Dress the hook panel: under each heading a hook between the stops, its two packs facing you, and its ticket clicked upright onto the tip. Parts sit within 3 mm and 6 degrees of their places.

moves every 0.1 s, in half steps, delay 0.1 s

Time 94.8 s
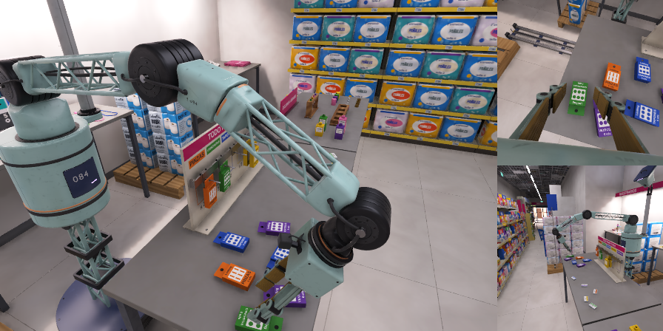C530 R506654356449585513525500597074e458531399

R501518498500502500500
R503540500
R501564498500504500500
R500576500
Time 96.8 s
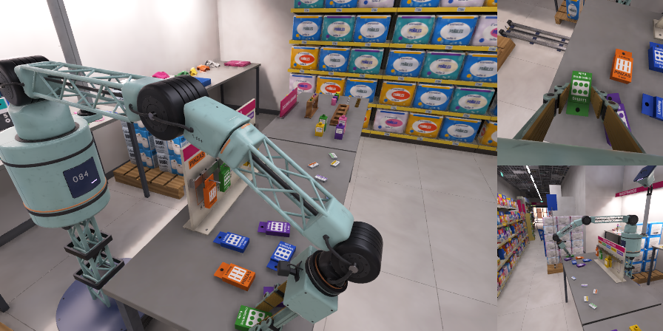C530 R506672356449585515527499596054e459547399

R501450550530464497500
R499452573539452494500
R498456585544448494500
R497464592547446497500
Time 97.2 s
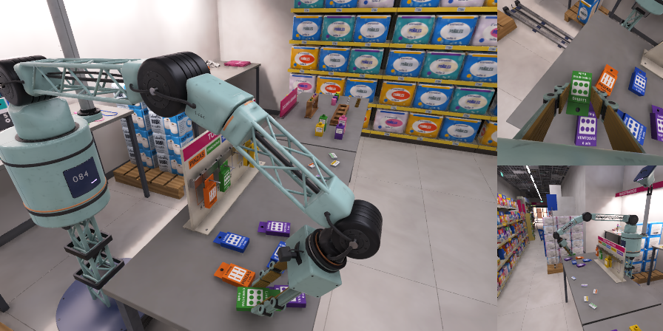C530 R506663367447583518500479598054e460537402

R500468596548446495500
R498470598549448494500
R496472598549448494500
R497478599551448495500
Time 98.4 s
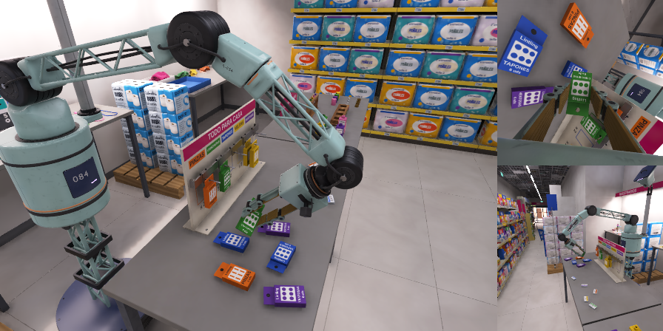C530 R503649429433569529426434487054e471519432

R491486597554454490500
R490486599555456488500
R488486598557456489500
R484486594558458488500
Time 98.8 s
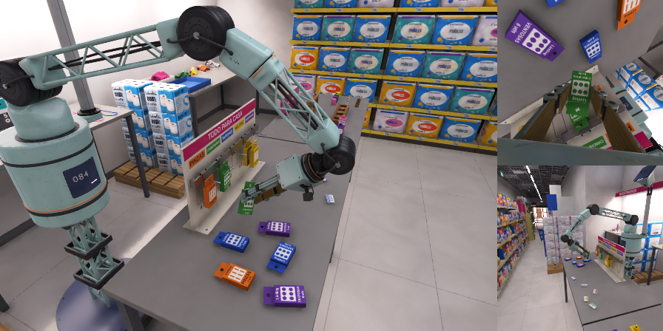C530 R501645452428562531436458435054e474516447

R480490592558460488500
R475490578554464490500
R474492563549470494500
R478496541534482497500
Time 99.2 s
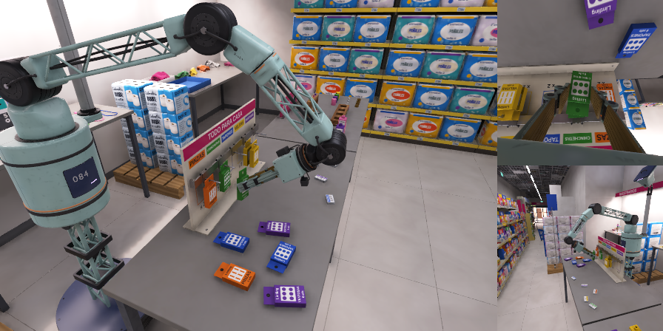C530 R497643467424557532454489412054e475514454

R482498521517492500500
hold
R496500502503500502500
R500500500
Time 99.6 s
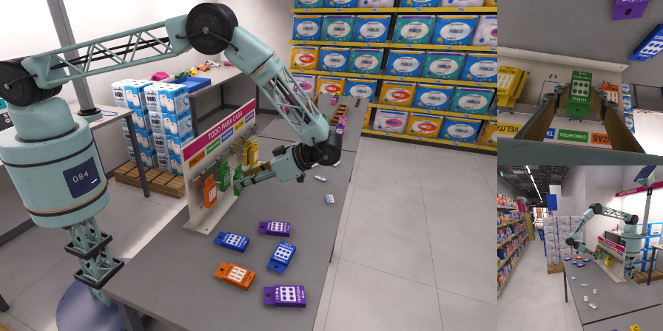C530 R494643472423554534460499408054e476514457

R500502500502502501500
R500500500
hold
R491498506
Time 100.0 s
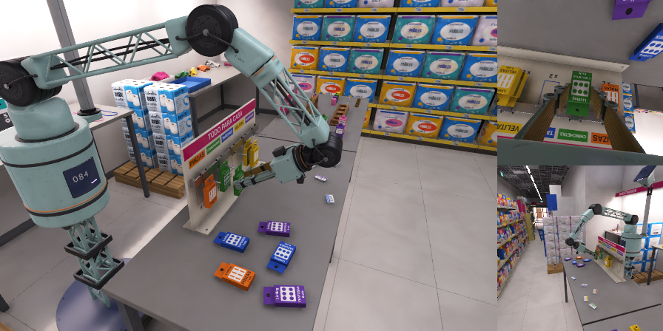C530 R494643472423553535459500409054e476515457

R479496512500502500500
R468496517
R465498517
R473500513
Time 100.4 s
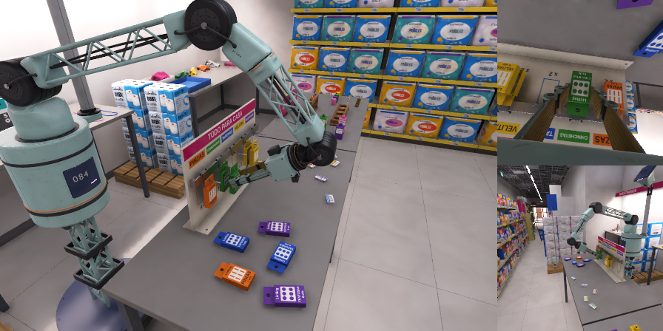C530 R489643474423553536458500409054e475512457

R485502507
hold
hold
R500500500
hold
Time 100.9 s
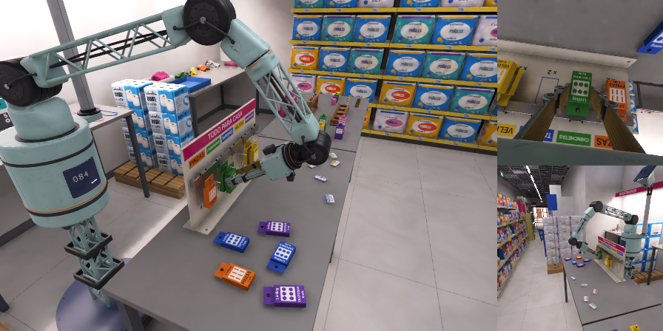C530 R486643476423553535458500409054e475509458

R500500500500500500519
hold
hold
hold
hold
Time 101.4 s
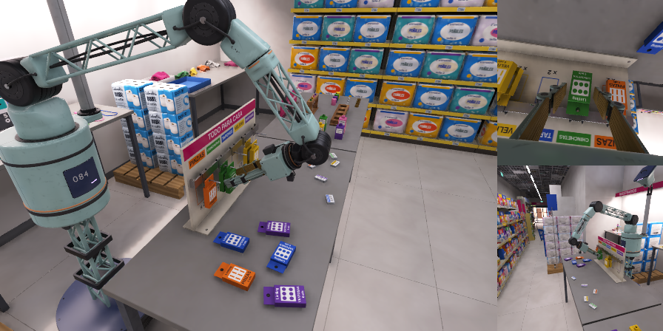C530 R486643476423553535458500409073e475509458

hold
R506496495
R517492487502498497500
R538490468512494484500
R555490448521488471500
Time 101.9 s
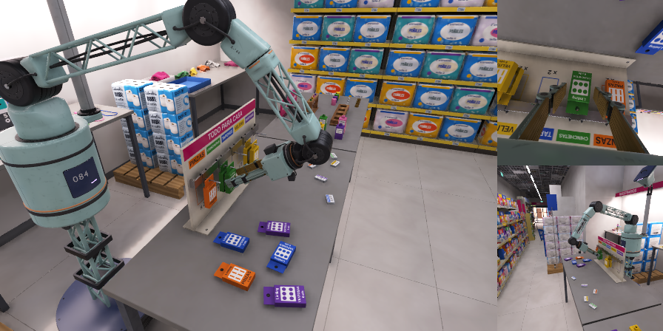C530 R487642474423553535459501409073e475509457

R563492430528484458500
R566498422531480451500
R563502417530476448500
R559506415527474446500
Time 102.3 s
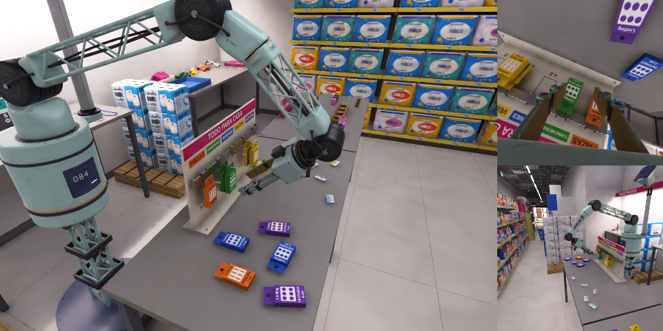C530 R500641461435565539473528408073e471504448

R554508416525472444500
R549508415522470442500
R545514417518468441500
R540514418515468442500
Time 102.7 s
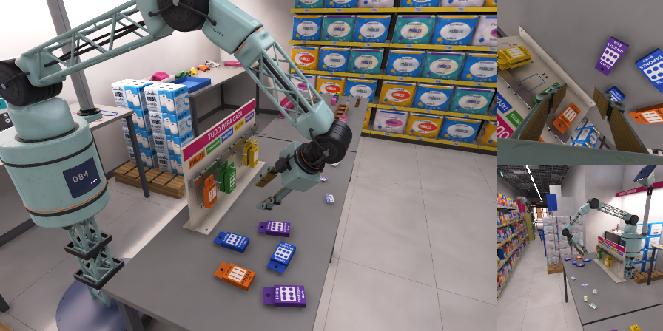C530 R513643441457580542512552415073e464496433

R534514423511466441500
R531516423508464441500
R523514430504464444500
R518516434501464444500
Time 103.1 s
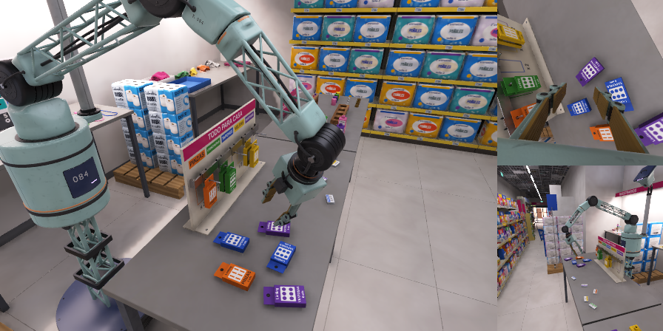C530 R519645427477588543548548427074e459491425

R512518439497464446500
R508518444496466448500
R506522455492468453500
R501522464490470456500
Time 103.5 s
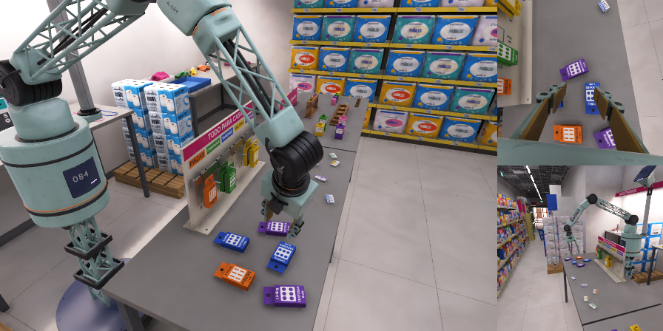C530 R522649415500591541580524445073e452484416

R499520477492478467500
R497516488494488481500
R499512494496496492500
hold
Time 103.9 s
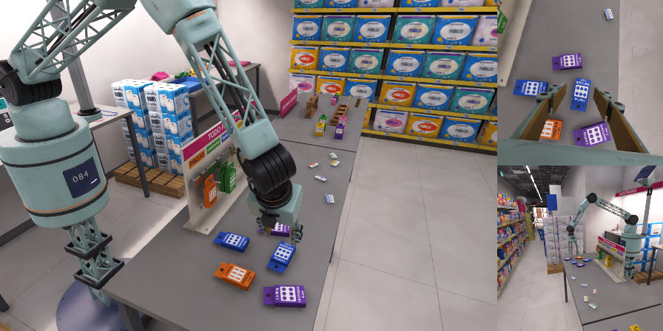C530 R522654409516591538591501459073e448481411

R502500501498500499500
hold
hold
R501518498500504500500
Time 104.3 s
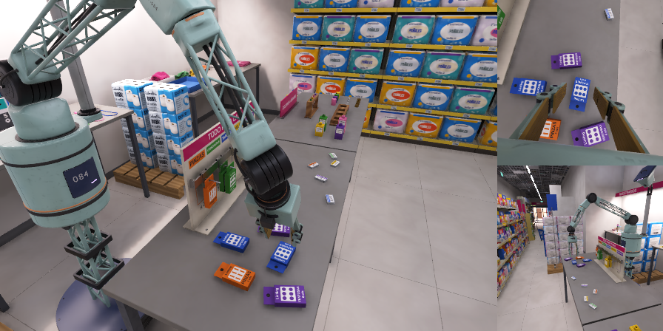C530 R522654409517591537591499459073e448481412

R505540496502510501500
R505566496502510501500
R504574498500508500500
R500568500498506499500
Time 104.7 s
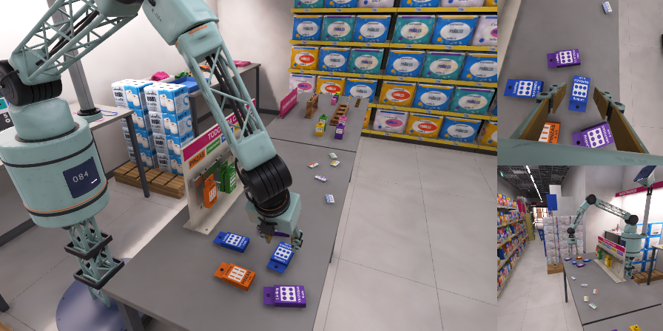C530 R523661409518591537589501455073e450487410

R500552500
R498532499
R500518500
hold
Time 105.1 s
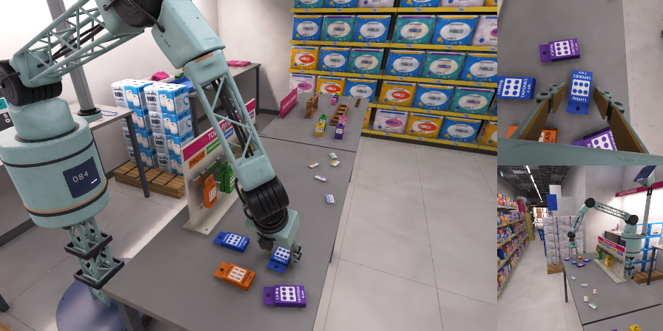C530 R523673408519591536588501453074e453495408

hold
hold
hold
R500500500500500500479
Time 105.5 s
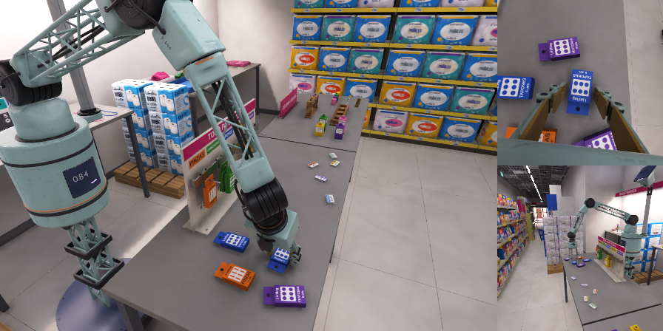C530 R523674409519591536588500453073e453496409

hold
hold
hold
hold
hold
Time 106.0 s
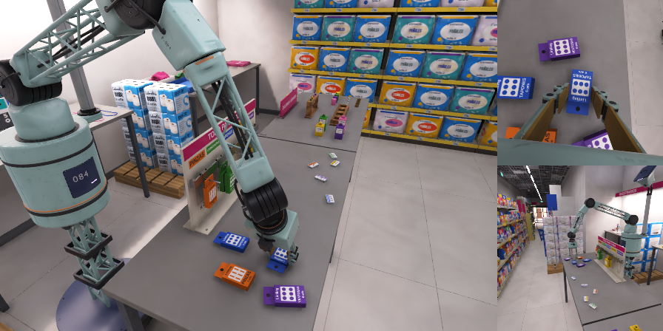C530 R523674409519591536588500453054e453496409

hold
R498492499
R497480498500502503500
R487462498504510515500
R476450495509518529500
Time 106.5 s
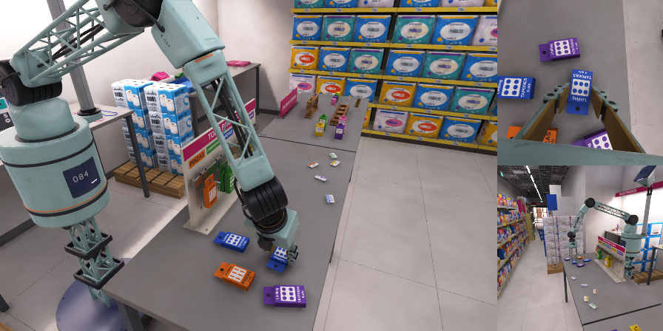C530 R523672408519591536588501452054e452494409

R466450493511524540500
R457456488509528546500
R449462488507530552500
R443464486506532556500
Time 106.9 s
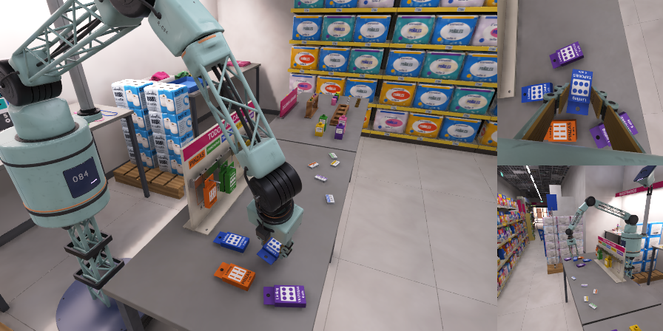C530 R516662407503592539575524439054e451491409

R439468485503534561500
R436470486499534563500
R433470486493532564500
R431474487490530565500
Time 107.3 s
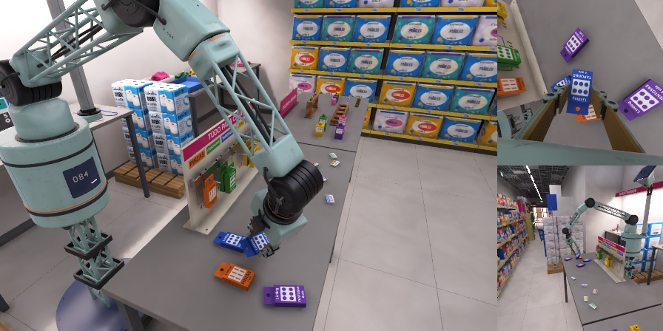C530 R504655404477587544542549424054e452496408

R431476487487530565500
R429476488485528565500
R427478489479524566500
R427480492476522567500
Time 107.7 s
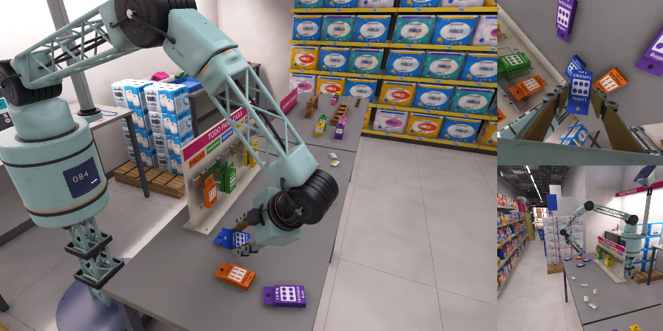C530 R489649401451575545500551414054e455505406

R426482493472520566500
R423482494469516567500
R427484499470512562500
R435488505471508553500
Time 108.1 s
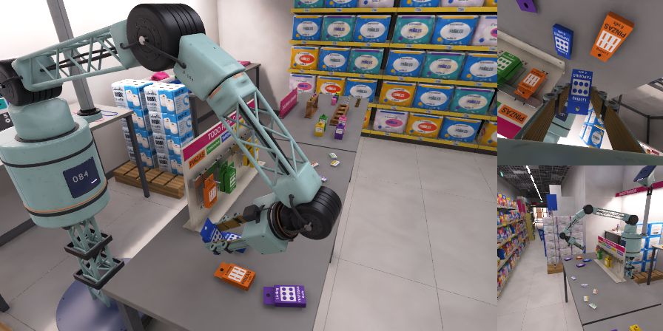C530 R474645399429557541467525409054e459516406

R448492507479504539500
R467496508489502522500
R485500504497500510500
hold
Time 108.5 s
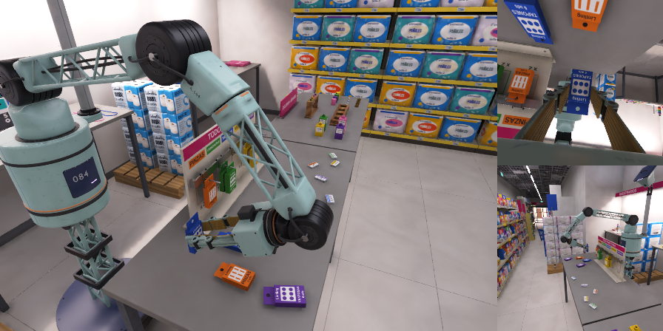C530 R463643401417542538459501409054e461522407

hold
hold
hold
B500503500
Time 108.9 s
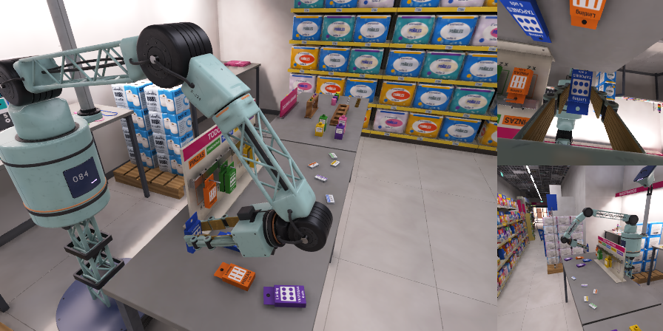C530 R463643401417540538459500409054e461523408

B500510500
B500519500
B500528500
B500536500
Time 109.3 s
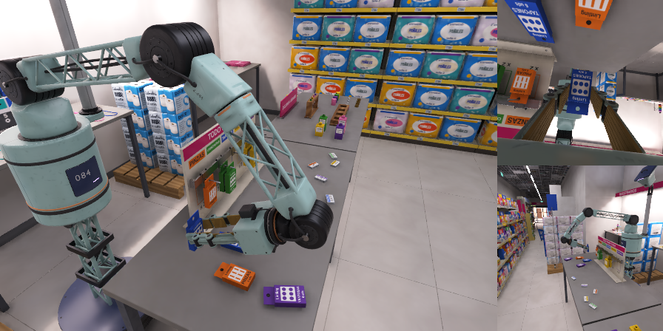C530 R464643404417540538459501409054e463524411

B500544500
B500551500
B500557500
B500561500
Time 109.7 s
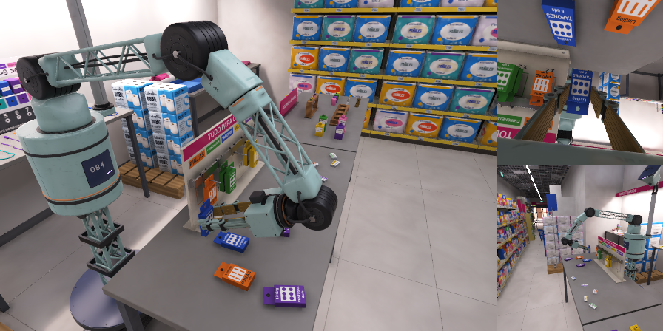C530 R472643423417540538459500409054e472524433

B500564499
B500567499
B500568500
B500568500
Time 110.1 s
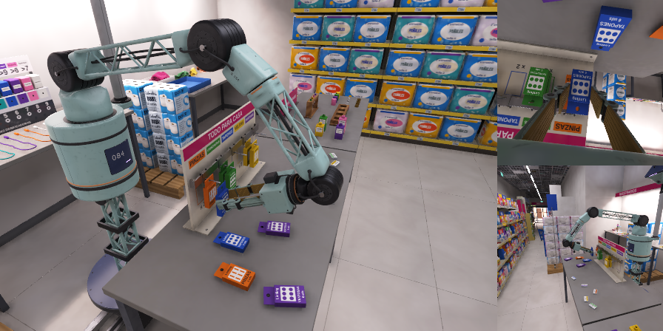C530 R482643444417540538459500409054e480524451

B500566500
R498500499 B500562500
B500559500
B500554500
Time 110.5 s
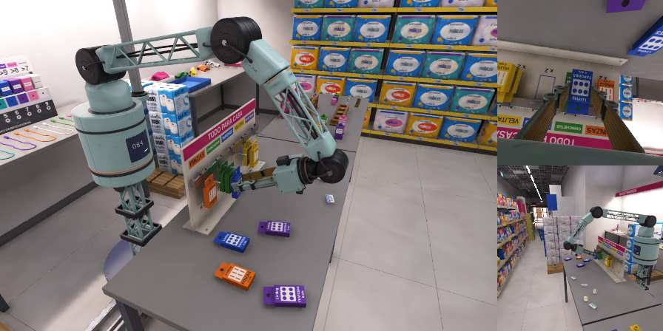C530 R494643473417540537459500409054e494523483

B500548500
B500541500
B500533500
B500525500
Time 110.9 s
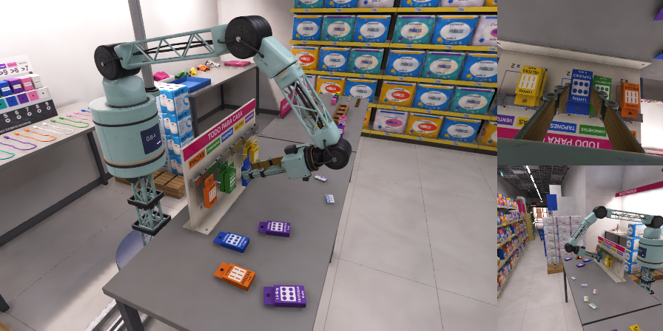C530 R502643489416540537459500409054e500523496

B500516500
B500507500
hold
hold
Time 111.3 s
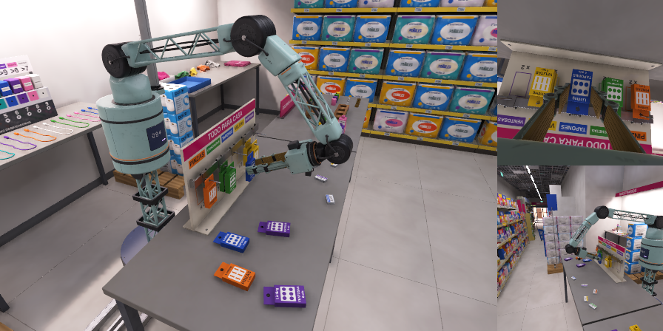C530 R505643496416540537459500409054e504523503

R495498506 B500501500
R488496513
R481496516
R473498513
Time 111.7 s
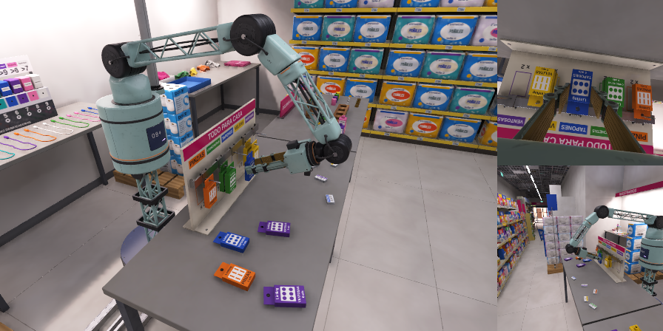C530 R504643497417540538459500409054e503522503

R466500513
R461498516
R462498519
R465500517
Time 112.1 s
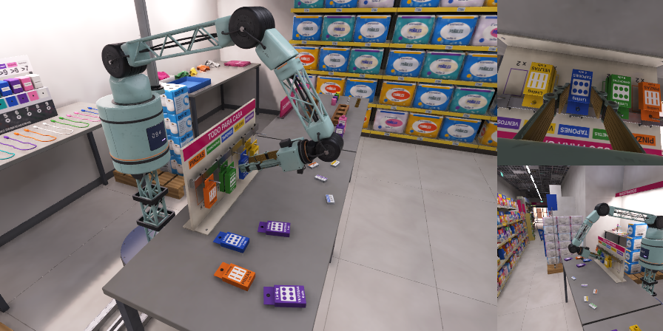C530 R497643501416540538459500409054e502516504

R476502510
R488502503
hold
hold
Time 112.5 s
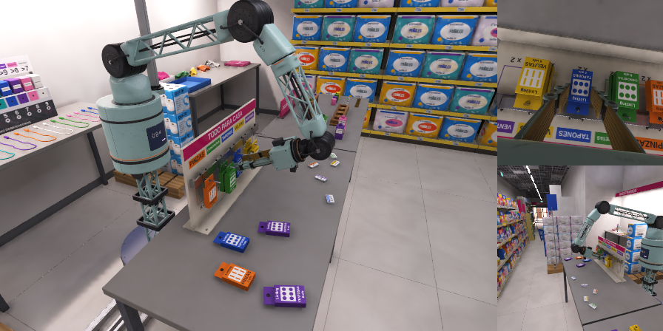C530 R491643503417540538459500409054e501513504

hold
R500500500500500500519
hold
hold
hold
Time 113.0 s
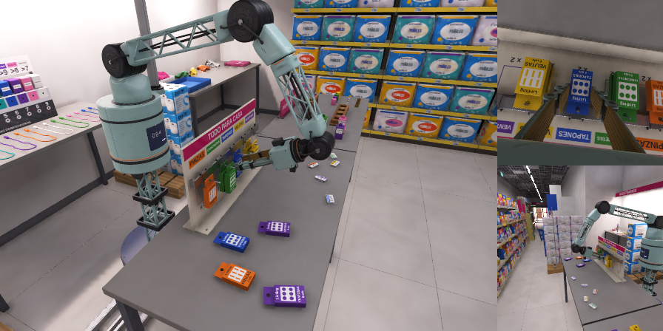C530 R491643503417540538459500409058e501512504

hold
hold
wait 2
R508498496
R518494489500500497500
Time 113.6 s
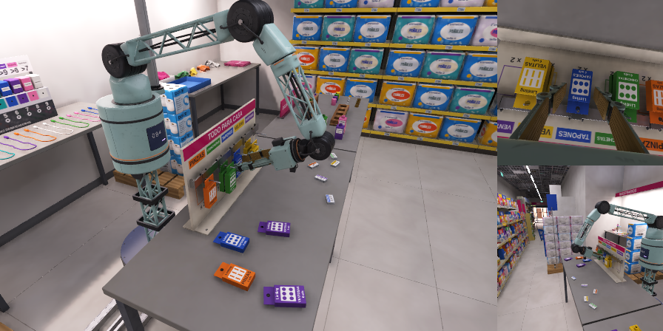C530 R491643503417540538459500409074e501512504

R541492468499500487500
R560492445499500474500
R566498419497500463500
R563508403496500455500
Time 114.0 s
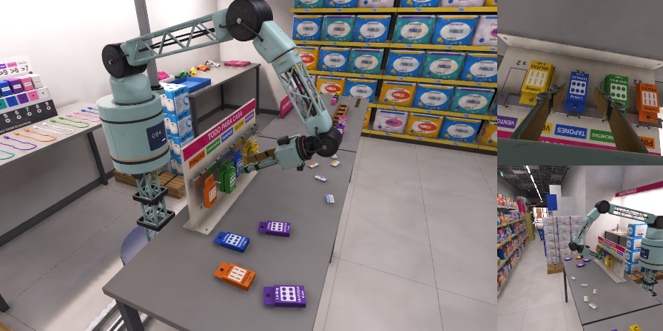C530 R499641497420548537459504409074e500511502

R554512391494498451500
R548514386492498450500
R540512383492496450500
R534512379489496450500
